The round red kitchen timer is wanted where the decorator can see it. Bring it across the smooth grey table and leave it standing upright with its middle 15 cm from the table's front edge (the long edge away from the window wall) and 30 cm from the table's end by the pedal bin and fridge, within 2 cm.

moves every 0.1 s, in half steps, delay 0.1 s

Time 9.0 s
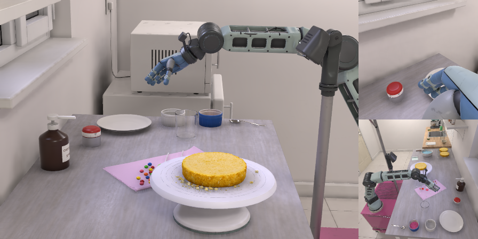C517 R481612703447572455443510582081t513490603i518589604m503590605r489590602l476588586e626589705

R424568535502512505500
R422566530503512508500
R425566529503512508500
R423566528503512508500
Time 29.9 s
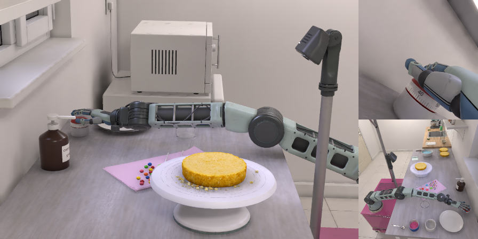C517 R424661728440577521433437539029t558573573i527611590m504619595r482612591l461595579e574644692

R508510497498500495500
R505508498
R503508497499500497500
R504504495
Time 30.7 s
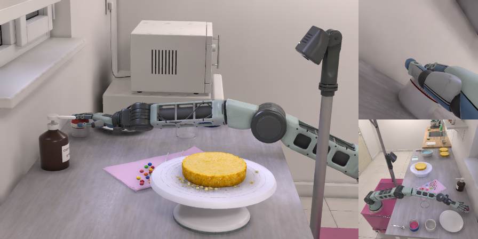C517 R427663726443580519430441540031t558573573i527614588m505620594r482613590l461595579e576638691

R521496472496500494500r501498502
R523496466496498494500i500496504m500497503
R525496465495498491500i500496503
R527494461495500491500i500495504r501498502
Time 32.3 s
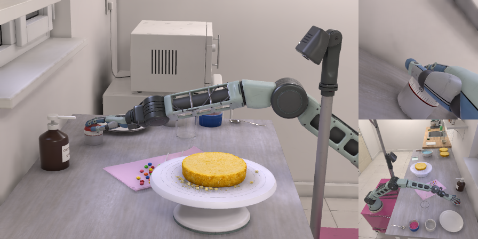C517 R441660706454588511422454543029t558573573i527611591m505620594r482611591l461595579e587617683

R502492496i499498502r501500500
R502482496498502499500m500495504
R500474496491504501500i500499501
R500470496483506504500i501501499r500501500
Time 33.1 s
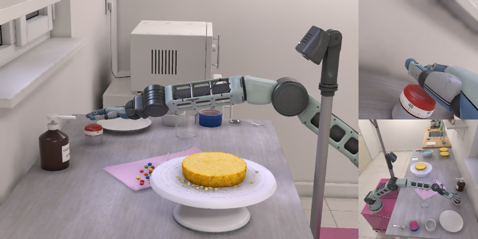C517 R441651706450586496430462561029t558573573i527611591m505618596r482612591l461595579e588616687

R510474517470514509500e511492524
R511476520470514509500
R513478527470514509500
R513480525470512509500
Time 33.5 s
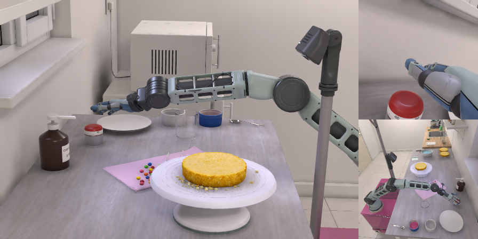C517 R443646710443580482439474575029t558573573i527611590m505619596r482612591l461595579e591615691

R515482530470514509500
R514484530470514509500
R514488530470514509500
R513490527473514508500
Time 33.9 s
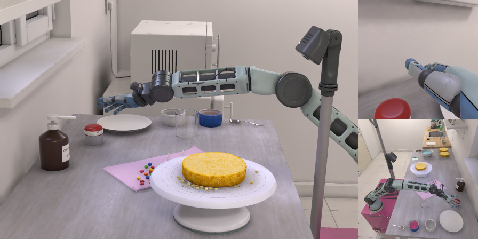C517 R445643717436571471449489585029t558573573i527611590m505619596r482612591l461595579e593613696

R510492522475512507500
R506494516481508505500
R503494508490504502500
R504494502497502501500
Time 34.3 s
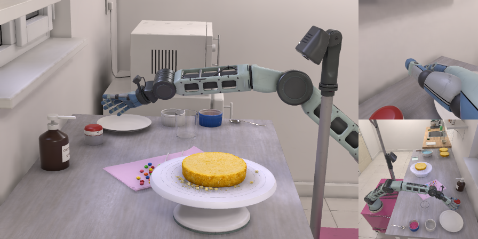C517 R446642721432564465455500589029t558573573i527611590m505619596r482612591l461595579e595612699

hold
hold
R501498498
Rt503492506i498497503m500499501
Rt502468521i495490508m499492505r502496502l501499501
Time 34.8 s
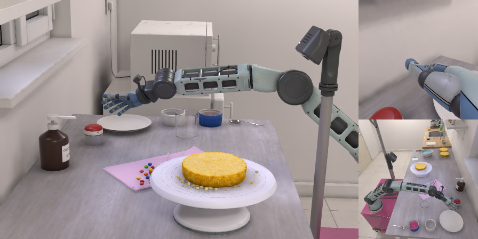C517 R446642721431564466455500589029t558573573i527611590m505619596r482612591l461595579e595612699

Rt484441531i493485511m499481508r504492505l505498503
Rt456429525i493485510m499478508r506486508l509496505
Rt458447512i495486507m499480505r505483508l511496505
Rt472469500r503486506l510495504
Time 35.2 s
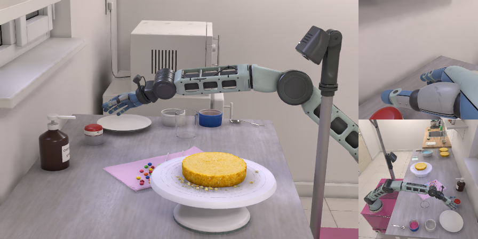C517 R446642721431564466455500589075t534509606i519596601m504598604r487601598l468593582e595612699

Rt489487497l507496503
Rt493495499m500498500r501497501
R499498497
R489510491
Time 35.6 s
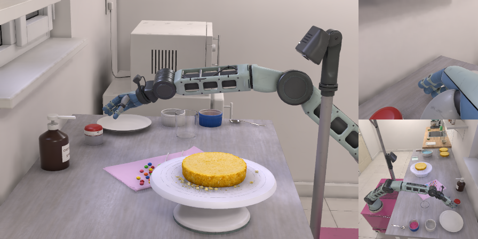C517 R446642721431564466455500589081t514490603i518589604m503590606r489590602l476587586e594612699

R475524483t499499500
R464534478
R460536477
R462534477
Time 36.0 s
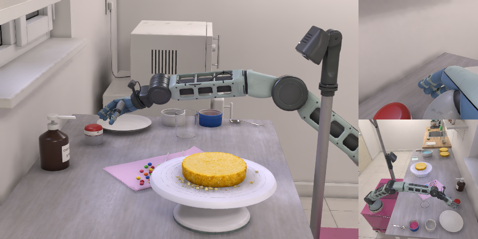C517 R438649716432564466455500589081t513489603i518589604m503589606r490590602l476588586e587621696

R469526481
R478520486
R486512492
R493504495
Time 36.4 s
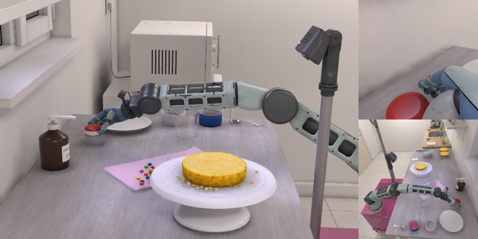C517 R433654714432564466455500589081t513489603i518589604m503589606r490590602l476588586e582628694

hold
R501498498
hold
Rt500504501i500493501m500496499r500496500l500497502
Rt500512501i500484501m500488499r500488500l500491504
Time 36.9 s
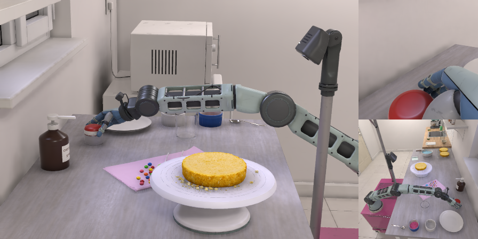C517 R432655713431564466455500589081t513489603i518589604m503589606r490590602l476588586e581629694

Rt500512501m500488500l500491504
Rt500513500i500490500m500487500r500489500l500492503
Rt500505500m500495500r500495500l500493502
Rt500501500i500499500m500495500r500496500
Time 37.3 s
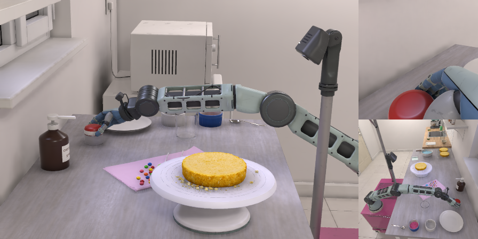C517 R432655713431564466455500589059t513503604i518574605m503574605r490576602l476577591e581629694

Rt500506500i500497500m500499500r500493500l501494501
Rt500514500i500494500m500498500
Rt501521499i500490500m500497500
Rt501521499i500490500m500496500
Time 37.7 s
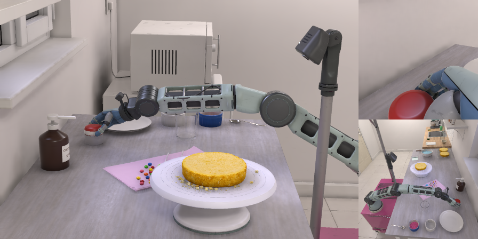C517 R432655713431564466455500589057t513504604i518573605m503574605r490571602l477570592e581629694

R503494499i499489500m500495500l500499500
R503486499m500494499
R501476498i499488499
R501464498
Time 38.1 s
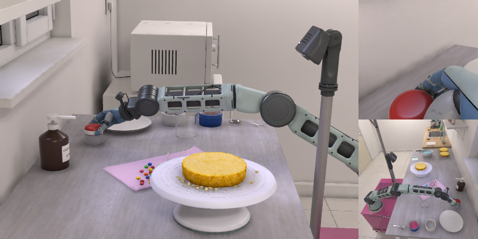C517 R432653713431564466455500589056t513505605i517573605m503574605r489571603l477569592e581629694

R503456497
R503468497
hold
hold
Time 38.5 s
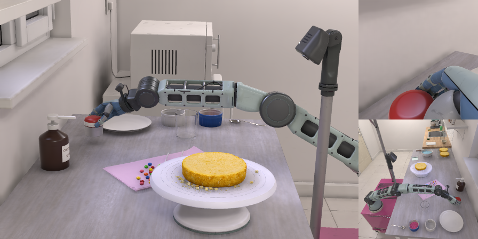C517 R432647713432564466455500589056t513505605i517573605m503573605r489571603l477569592e581630694

R503494499
hold
hold
R520490489500498500500
R541482476500496500500
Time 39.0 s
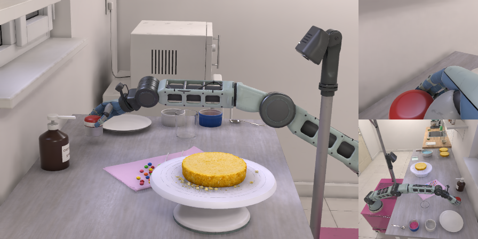C517 R434647713432564465455500589056t513505605i517573605m503573605r489571603l477569592e583627694

R559476464502496501500
R570480451500494500500
R580480445500492500500
R586482445500492500500
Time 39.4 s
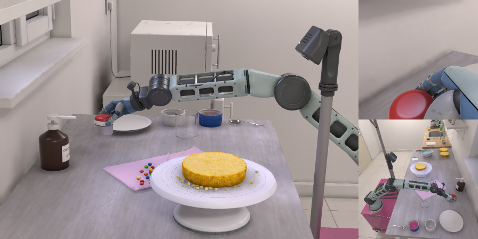C517 R446643705433564463451500587056t513505605i517573605m503573605r489571603l477569592e598606690

R592484447500492500500
R596486453501492498500e584428481
R597490460501492498500e584438485
R600490464500492500500e587442484
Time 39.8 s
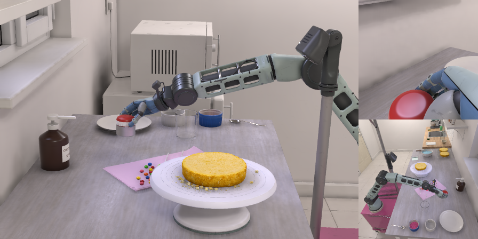C517 R466641695435564459446499584056t513505605i517573605m503573605r489571603l477569592e616590685

R601492471500492500500
R603494478501492498500t500520498i500489500m501495500
R606496486501492498500
R603498493501492498500
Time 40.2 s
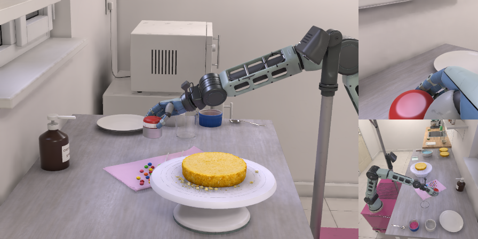C517 R489640690437564455442499581056t513505605i517573605m503574605r489571603l477569592e636579682

R588500498500494500500
R575500503500494500500
R567500506498494499500
R557502509
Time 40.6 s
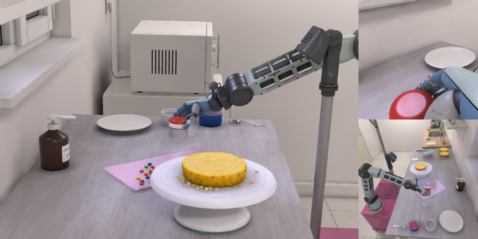C517 R507641690439564453438499578056t512505605i518573605m503574605r489571603l477569592e651575685

R545502506500496500500
R539502505
R538502512500498500500
R538500507501496498500
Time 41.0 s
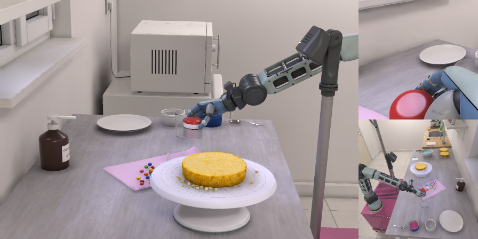C517 R517642692440564451436499577056t512505605i518573605m503574605r489571603l477569592e659573688

R538500512500496500500
R538504514500496500500
R538504514
R538502514500496500500
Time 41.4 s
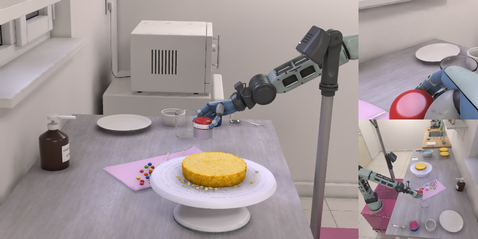C517 R525643695442564450434500575056t512505605i518573605m503574605r489571603l477569592e667573694

R538502514t502519498
R545506521500496500500
R557512530500494500500
R564514538500494500500
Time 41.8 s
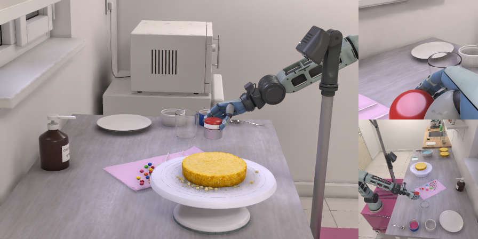C517 R535645700444564448432500573056t513505604i518573605m503574605r489571603l477569592e677574702

R565518542500494500500
R563522546500494500500
R551524539500494500500
R538524533
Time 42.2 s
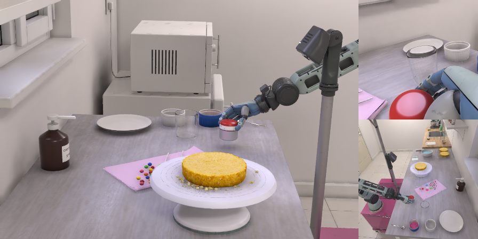C517 R548649710446564446429500570056t513505604i518573605m503574605r489571603l477569592e689579716

R525522523500496500500
R515518515
R508516508
R504510502
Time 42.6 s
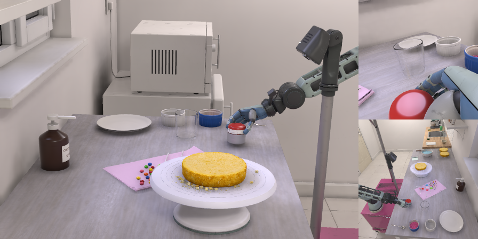C517 R553654715447564444427500569056t513505604i518573605m503574605r489571603l477569592e692582722

R500504500
hold
hold
hold
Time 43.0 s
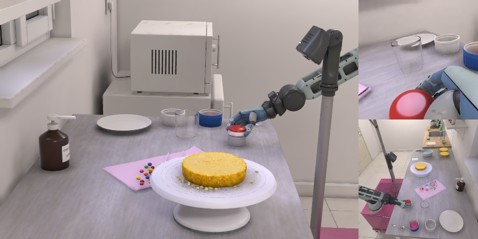C517 R553656715447564444427500569056t513505604i518573605m503574605r489571603l477569592e692582722

hold
hold
R499498497
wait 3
R500500500
R499502497t502515500i500491500m500496500
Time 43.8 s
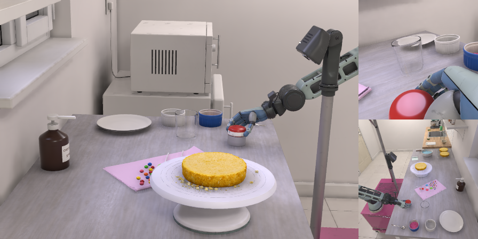C517 R553656715447564444427500569056t513505604i518573605m503574605r489571603l477569592e692582722

R499502497t500505500i500497500m500499500r500499500
Rt500499500i500501500m500501500r500501500l500501500
Rt499498500i500502500m500502500r500503500l500503500
Rt499497500i500503500m500504500r500504500l500504500
Rt499496500i500504500m500505500r500505500
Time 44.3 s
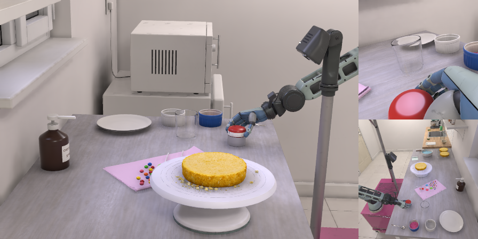C517 R553656715447564444427500569061t513502604i518576605m503576605r489573603l477572592e691582722

Rt500489499i500511499m500511500r500513500l500511496
Rt500488499i500512499m500512500r500515500l500511496
Rl500510496
Rt500497499r500505499l500506497
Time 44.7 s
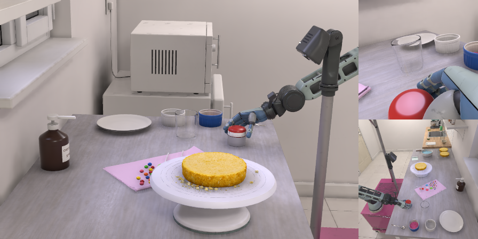C517 R553656715447564444427500569081t513490603i518589604m503589606r489589603l477584588e691582722

Rl500504498
hold
hold
hold
